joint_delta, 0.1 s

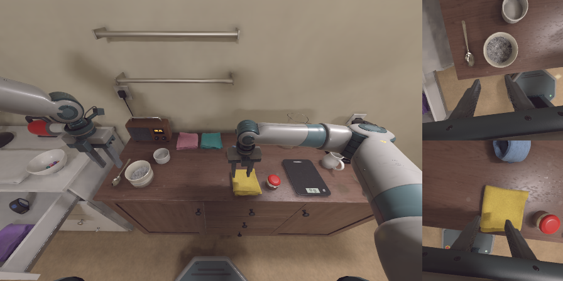R joints 77 35 -90 118 76 -92 83, 502 -140 213, 0 -6 -100, 1 -100 6, 57. L joints -33 133 10 122 109 -48 42, 477 403 326, 0 0 -100, 0 -100 0, 56. Torso joints 752. Base. Head 0 44. Camera 138 1 789, 72 0 -70, 0 -100 0

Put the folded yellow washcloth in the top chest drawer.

R487490488483479509497500
